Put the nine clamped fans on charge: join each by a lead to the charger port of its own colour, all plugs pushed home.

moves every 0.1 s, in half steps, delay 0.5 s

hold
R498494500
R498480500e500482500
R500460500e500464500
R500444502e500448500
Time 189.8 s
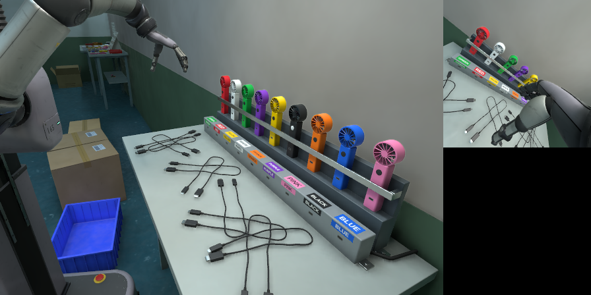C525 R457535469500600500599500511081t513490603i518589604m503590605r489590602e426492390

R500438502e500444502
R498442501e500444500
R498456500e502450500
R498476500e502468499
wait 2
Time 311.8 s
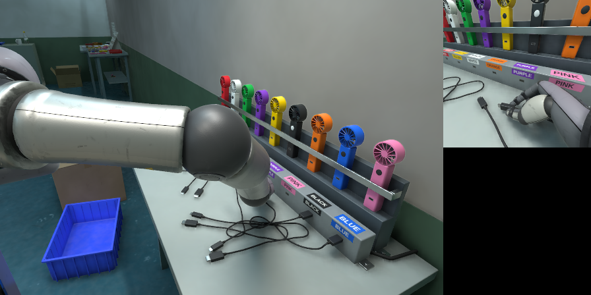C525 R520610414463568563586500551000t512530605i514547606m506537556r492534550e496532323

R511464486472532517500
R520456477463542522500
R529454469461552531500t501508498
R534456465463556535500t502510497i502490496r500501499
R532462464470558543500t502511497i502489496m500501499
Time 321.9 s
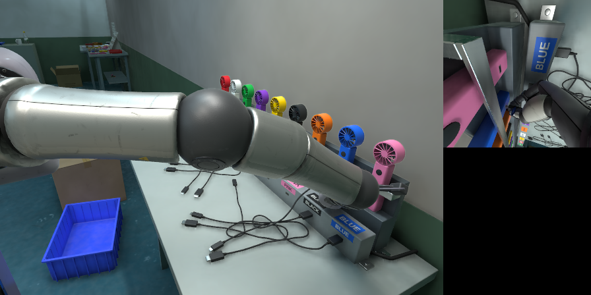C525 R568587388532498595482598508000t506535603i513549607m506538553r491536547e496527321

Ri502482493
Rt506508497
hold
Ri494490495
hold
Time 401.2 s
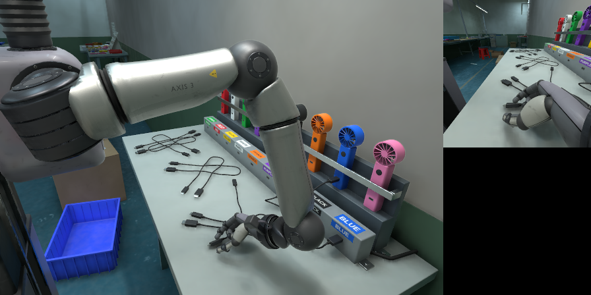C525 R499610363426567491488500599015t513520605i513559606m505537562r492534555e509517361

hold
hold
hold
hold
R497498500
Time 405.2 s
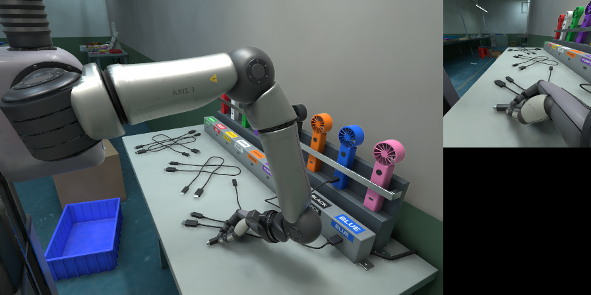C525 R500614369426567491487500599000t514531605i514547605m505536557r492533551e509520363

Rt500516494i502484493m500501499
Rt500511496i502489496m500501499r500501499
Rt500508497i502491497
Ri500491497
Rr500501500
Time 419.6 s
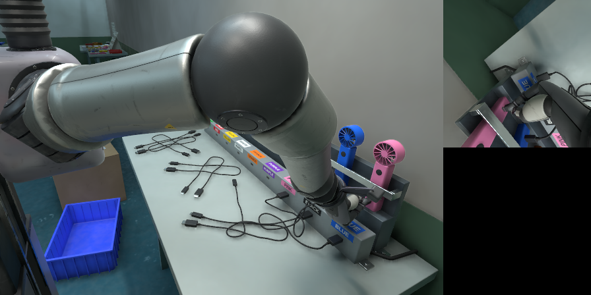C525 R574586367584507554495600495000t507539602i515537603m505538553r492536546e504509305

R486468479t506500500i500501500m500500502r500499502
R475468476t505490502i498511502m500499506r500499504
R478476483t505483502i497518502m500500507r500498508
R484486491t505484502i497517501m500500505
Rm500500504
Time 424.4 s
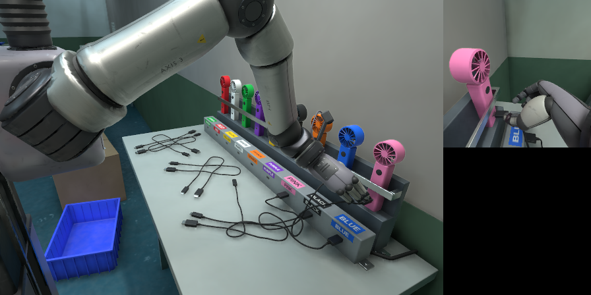C525 R571579366573567514519500402013t512521604i513557605m505537562r492534555e503493349

R499514502
R497510500
hold
hold
hold
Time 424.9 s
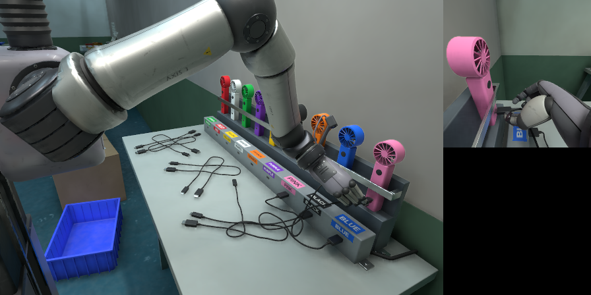C525 R572584367574567505507500400012t513522604i512556605m505537562r492534556e506499353

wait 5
Rt500505500i500496500
hold
R498498503i501496500
Rt500504500i501496500
Rt500504500i501496500
R497498500i500496500
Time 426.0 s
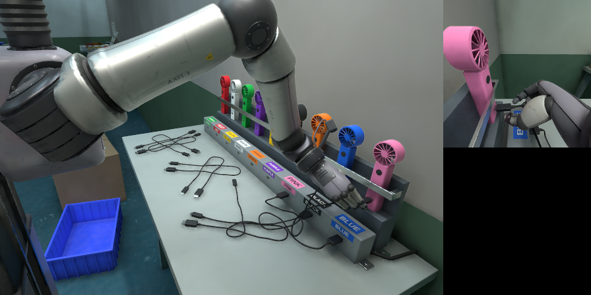C525 R572585367574567505507500400012t513522604i512556605m505537562r492534556e506500354

Rt500504500i500501500
Rt500502499i500497499
Rt501506498i501493498m500500498r500500498
Ri501491497m500500497
Rt500506498r500500497
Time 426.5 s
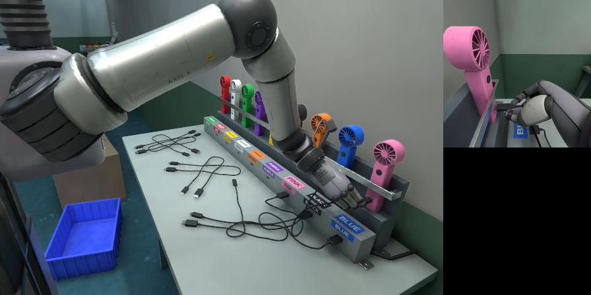C525 R572585367574567505507500400003t513528604i513551605m505537562r492534556e506501354

Rt500507498m500500497
R499498502i501493498r500500498
Rt501508498i501492498m500500497r500500498
Rr500500498
R500498503t501509497i502491497m500500497r500500498
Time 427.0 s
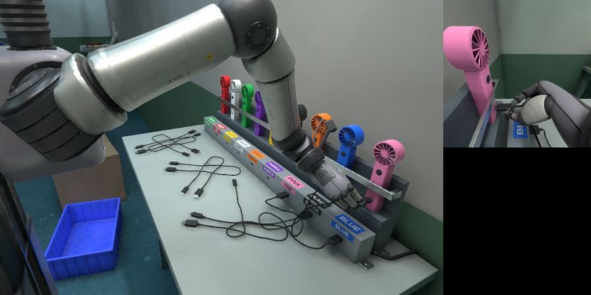C525 R572585367574567505507500400001t513530604i513549605m505537560r492534554e506500354

Ri502490497r500500498
R501500506t501510497m500500498r500500498
Rt501511496i501488495m500500498r500501498
Rt502513496i502486495
R502500504t502514495i503484494m500501498r500501499
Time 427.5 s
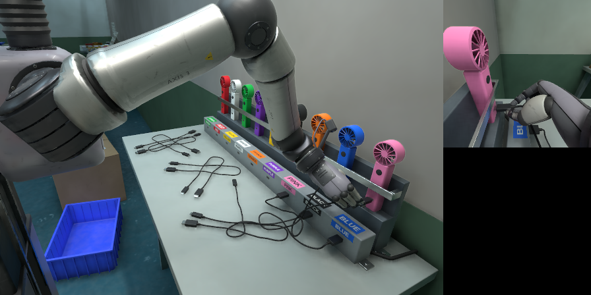C525 R572585367574567505507500400000t513530604i513549605m506537556r492534551e506500354

Rt502516494i503483493r500501499
hold
hold
Rr500501499
R502500504500502497500t503517493i504480492
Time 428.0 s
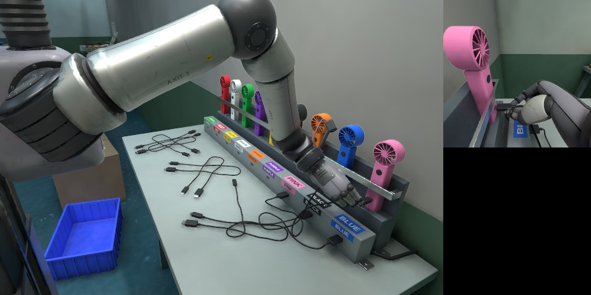C525 R572585367574567505507500400000t512532604i514549606m506537553r492535548e506501354

R504500508t503518493i504480491
R504500511501506496500
R508500513501506496500
R509502514501506496500
R514502515
R514502515
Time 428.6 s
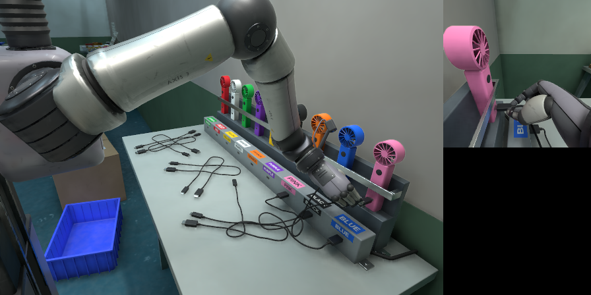C525 R572585367574567504506500400000t512532604i513549606m506538553r492536547e506501355

hold
hold
hold
R513500512501498496500
R515500516500498493500
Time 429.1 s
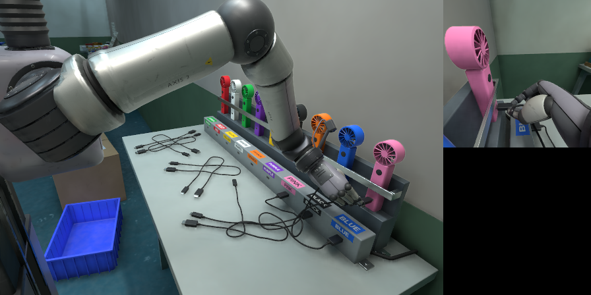C525 R572586368576565501502500400000t512534603i513551606m506538553r492537547e506503356

R518502519500498490500
R520502520
hold
hold
hold
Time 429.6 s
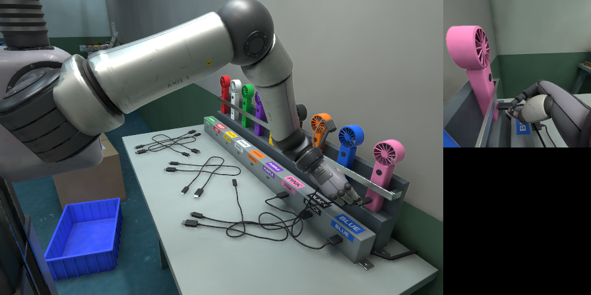C525 R572586369577564501501500400000t512535603i513552606m506538553r492537547e506504357

R518502516
R516502515
R511502508
R506500502t503513494
R499500494t502506497i503482494m500500502r500499502
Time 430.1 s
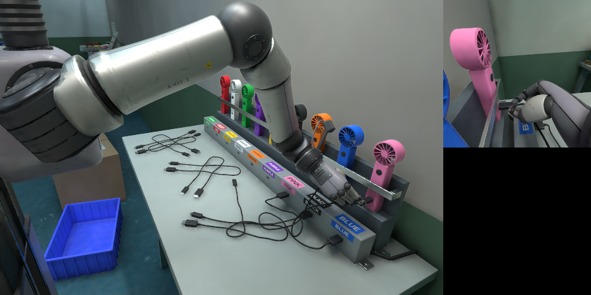C525 R573586369579562500501500400000t512536603i512553606m506538553r492537547e506505358

R496500489t501494500i501495498m500499504r500497505
R494500491t501486501i500505499m500498507r500499506
R494498495t501486501i500507500m500499507r500499507
R493496500t501488501i500509500
R490490500t500495500i499504500m499501503r500499503
R480482500t500499500i500501500
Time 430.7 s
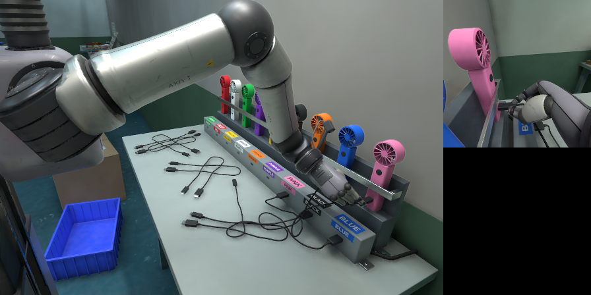C525 R573586369579562501502500400000t512533603i513551606m506538554r492535548e506503357

R464474495t500498500i500502500m500500501
R436470482
R411472465
R409478461
R424482465
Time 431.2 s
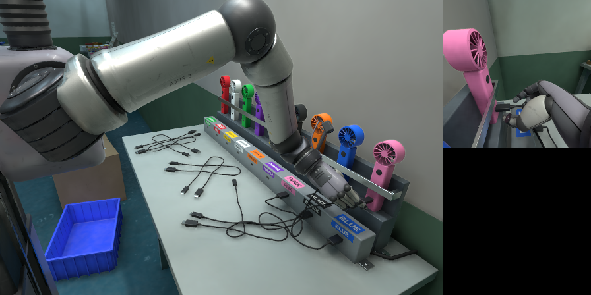C525 R571585368579562502502500400016t513520604i513559605m505537562r492534556e506502356

R451490478
hold
hold
hold
hold
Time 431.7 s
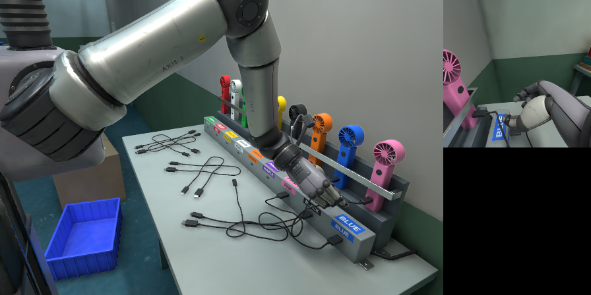C525 R556580362579562502503500400019t513518604i513561605m505537562r492534556e502492352

hold
B500501500
B500509500
B501522500
B502538500
B503551500
B503558501
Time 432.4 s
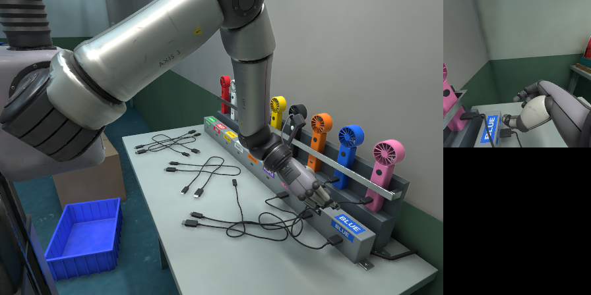C525 R553579360579562502502500400019t513518604i513561605m505537562r492534556e501490352

B503558501
B503553500
B503543500
B502528500
B501512500
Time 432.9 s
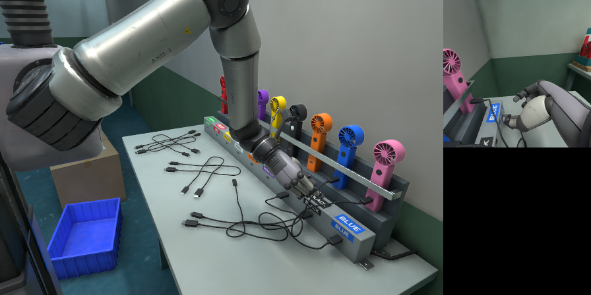C525 R546579376579562502502500400019t513518604i513561605m505537562r492534556e492490370

hold
hold
hold
hold
R496496505
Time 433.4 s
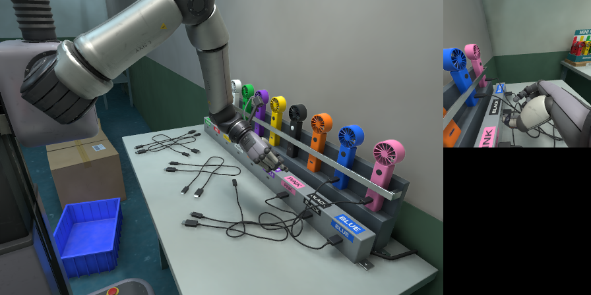C525 R536579397579562502502500400019t513518604i513561605m505537562r492534556e483490387

hold
hold
hold
hold
R476492495500510500500
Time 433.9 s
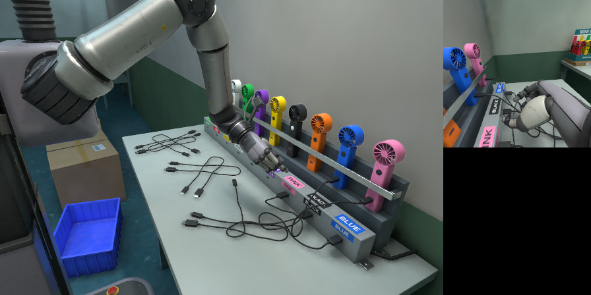C525 R536579396579562502502500400019t513518604i513561605m505537562r492534556e484490387

R453490492500522500500
R421500508499540502500
R401514531500554503500
R403528549500562503500
R417534557500568503500
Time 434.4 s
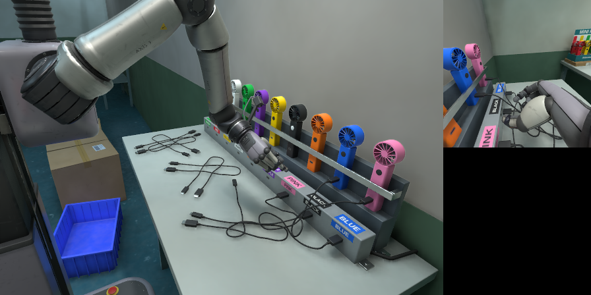C525 R536579395579562501501500400019t513518604i513561605m505537562r492534556e483490387

R431536558500570503500
R438536556502570504500
R442534554502570504500
R443534552502570504500
R443534552503570502500
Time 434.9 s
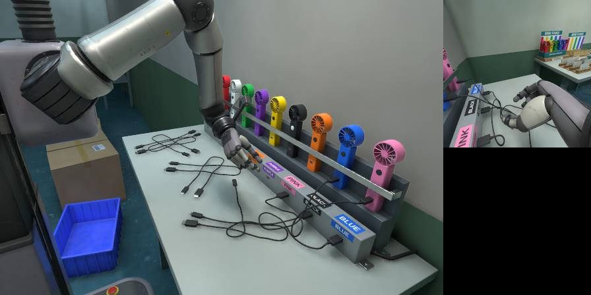C525 R518582400573563473465500406019t513518604i513561605m505537562r492534556e484496396

R445534549503570502500
R451532545502570501500
R454530541502570501500
R459532537503570500500
R462536534504570501500
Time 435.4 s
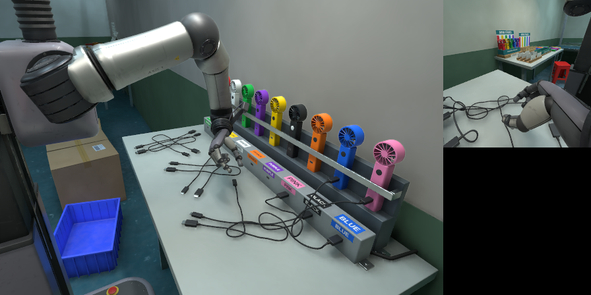C525 R505590410549565442424500436019t513518604i513561605m505537562r492534556e486510405

R464542528504570501500
R465548526504570501500
R469548521503562500500e516552469
R475544516501554498500e517552460
R482534511501540498500e515542464
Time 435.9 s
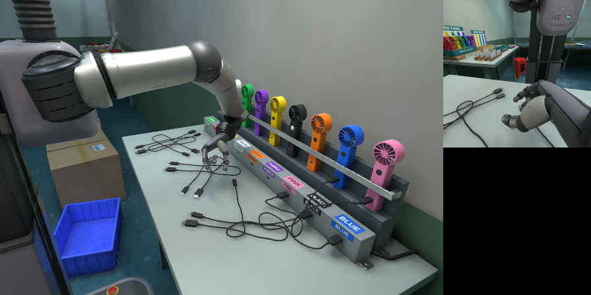C525 R495597419514566426402500481019t513518604i513561605m505537562r492534556e487523406

R487526508501530498500e509526472
R491514506501518498500e506516482
R493506502e504508488
Re502502494
hold
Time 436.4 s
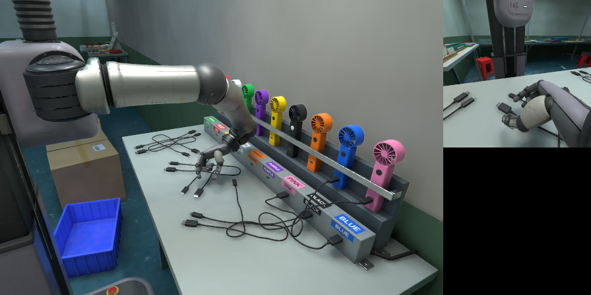C525 R488606423482567428403500525019t513518604i513561605m505537562r492534556e491534400

hold
hold
R492498487502500501500
R487500475e514498465
R483504467
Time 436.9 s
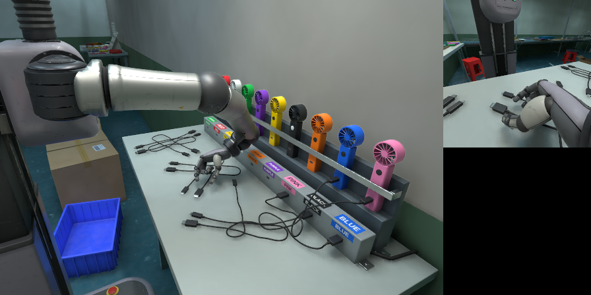C525 R487609424477568430405500532019t513518604i513561605m505537562r492534556e491536398

R483510467
R487516478
R491522488t500502500i500497500
R495522496t500505500i500496500r500500499
R497518500t500503500i500498500r499500500
R499512502t500504500i500496500r499500500
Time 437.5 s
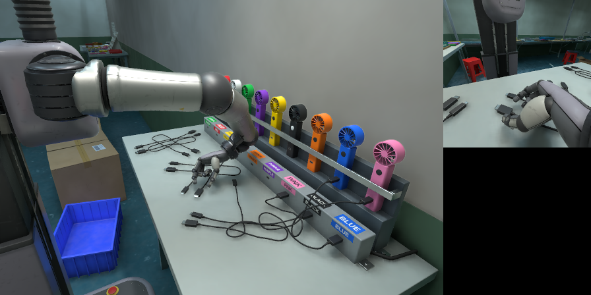C525 R484609419476568431405499532019t513518604i513561605m505537562r492534556e493535392

R497510500t500504500i500496500r500500501
Ri500496500r501500500
Rt499504500i500495500
Rt499504500
Ri500495500
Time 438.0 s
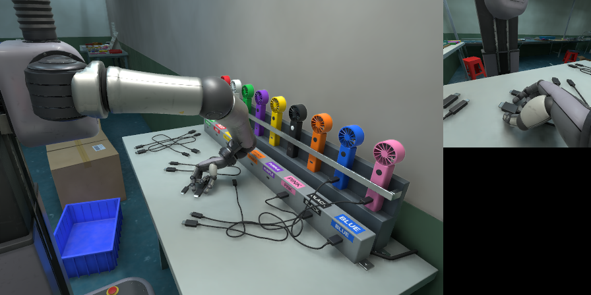C525 R484613417476568431405500532013t513521604i513558605m506537562r491534555e493538392

R500502497t498504500i500494500
R501500496t498501500i500493500
R501496496t499505499i500494498
R501490498t500511496i501488495m500500498r500500498
R500482500t501518494i502483493m500500497
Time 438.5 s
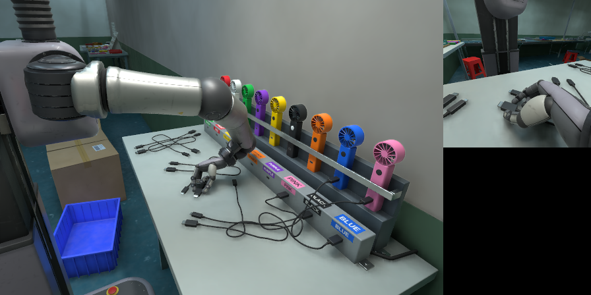C525 R483614418476568431405499532008t514525605i513555606m506537562r492534555e493538392

R497474500t501513496i502489496r500500497
R497478500t501508498i501493498m500500497
Rm500500497r500500498
Ri501493498r500500498
Rm500500497r500500498
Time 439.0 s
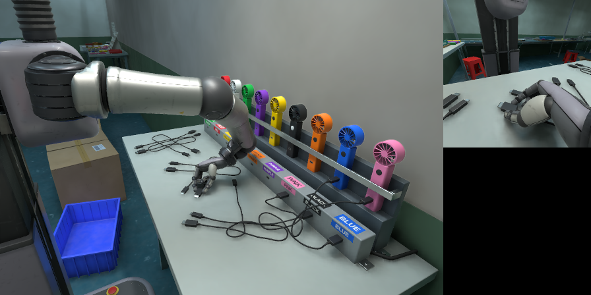C525 R484612417476568431405499532005t513526605i513552605m506537561r492534554e494537392

hold
Rm500500498r500500498
hold
Rm500501498r500501498
R500500500
hold
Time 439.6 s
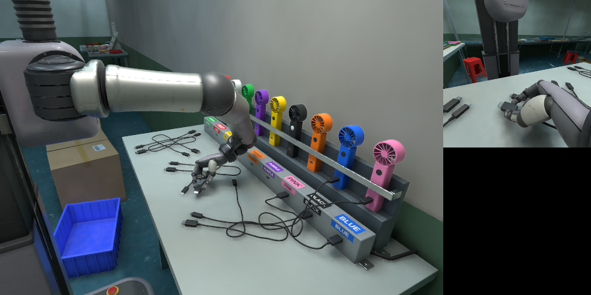C525 R484610417476568431405499532006t513526605i513552605m506537555r492534550e494535391

hold
R497500500r499501499
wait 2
R502488501500488500500
R509476502500474500500
R516462502500452500500
R524456501500436500500
R530460500500426500500
R537468501500424500500t501509497
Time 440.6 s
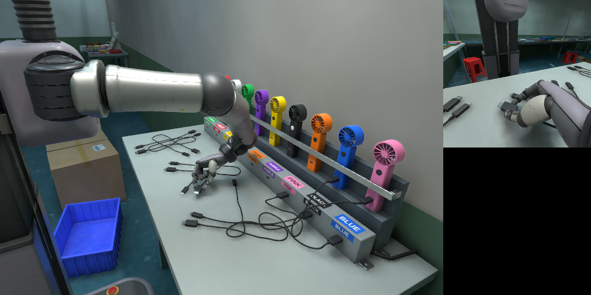C525 R484610417476568431405499532006t513526605i513552605m506538553r491536547e494535391

R540478497500424500500t501508498
R542484497498424499500
R542490494498422499500
R542494494500422500500
R542498494500422500500
